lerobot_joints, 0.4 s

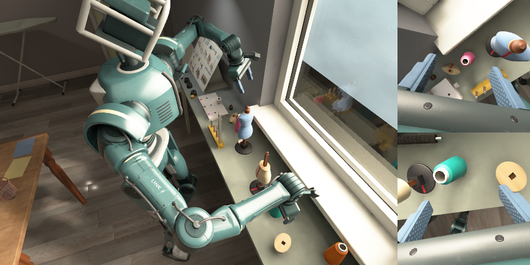R joints 70 37 -83 79 -96 72 15, 534 -168 162, 3 22 -97, 43 -88 -19, 99. L joints 101 82 -95 136 -104 86 30, 375 324 335, 33 10 -94, -36 -90 -22, 80. Torso joints 486. Base. Camera 391 -597 941, -20 68 -71, 98 20 -8
{"right_j1.pos": 69.9, "right_j2.pos": 36.8, "right_j3.pos": -83.3, "right_j4.pos": 78.7, "right_j5.pos": -95.8, "right_j6.pos": 71.8, "right_j7.pos": 14.5, "right_grip.pos": 90, "left_j1.pos": 101.4, "left_j2.pos": 81.9, "left_j3.pos": -95.1, "left_j4.pos": 135.6, "left_j5.pos": -103.6, "left_j6.pos": 86.2, "left_j7.pos": 30.3, "left_grip.pos": 73, "t1.pos": 485.7, "forward.pos": 0.0, "left.pos": 0.0, "turn_left.pos": 0.0}

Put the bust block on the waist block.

{"right_j1.pos": 70.6, "right_j2.pos": 37.7, "right_j3.pos": -86.1, "right_j4.pos": 79.5, "right_j5.pos": -103.2, "right_j6.pos": 71.0, "right_j7.pos": 34.2, "right_grip.pos": 90, "left_j1.pos": 101.3, "left_j2.pos": 81.9, "left_j3.pos": -95.1, "left_j4.pos": 135.6, "left_j5.pos": -103.7, "left_j6.pos": 86.1, "left_j7.pos": 30.3, "left_grip.pos": 73, "t1.pos": 486.0, "forward.pos": -0.2, "left.pos": 0.0, "turn_left.pos": 0.0}
